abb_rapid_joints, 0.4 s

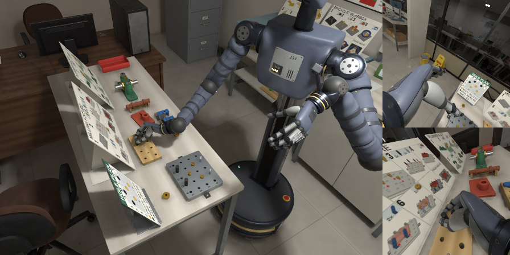R joints 18 21 -22 77 -36 -76 151, 616 -412 53, 78 -24 -58, -30 -95 0, 5, tips 15 31 125, 16 60 126, 6 44 74, -10 41 66, -22 39 59. L joints 43 42 -18 137 40 -90 102, 517 165 436, 46 -69 -56, -84 -55 -1, 96, tips 15 12 123, 21 -106 124, 4 -106 125, -13 -107 122, -28 -104 102. Torso joints 820. Camera 1145 386 995, -56 -48 -68, -68 74 3
T_ROB_R: MoveAbsJ [18.5,20.7,-21.7,77.3,-36.5,-76.2,151.3], vmax, fine, tool0;
T_ROB_R: g_MoveTo 5.4;
T_ROB_R: Set_thumb [15.2,31.3,124.6];
T_ROB_R: Set_index [15.8,59.9,126.1];
T_ROB_R: Set_middle [6.2,43.6,74.2];
T_ROB_R: Set_ring [-9.7,40.5,65.7];
T_ROB_R: Set_little [-21.5,39.5,59.3];
T_ROB_L: MoveAbsJ [43.4,42.3,-17.7,136.7,40.1,-90.4,102.2], vmax, fine, tool0;
T_ROB_L: g_MoveTo 96.0;
T_ROB_L: Set_thumb [15.0,12.0,123.1];
T_ROB_L: Set_index [21.1,-105.6,124.2];
T_ROB_L: Set_middle [4.0,-106.2,125.3];
T_ROB_L: Set_ring [-12.6,-106.9,121.5];
T_ROB_L: Set_little [-28.1,-104.4,102.2];
Set_torso [820.4];

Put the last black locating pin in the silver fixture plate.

T_ROB_R: g_MoveTo 0.0;
T_ROB_R: Set_thumb [16.2,41.8,121.3];
T_ROB_R: Set_index [17.8,48.3,121.8];
T_ROB_R: Set_middle [6.2,43.5,71.2];
T_ROB_R: Set_ring [-9.8,40.5,62.7];
T_ROB_R: Set_little [-20.5,39.5,57.3];
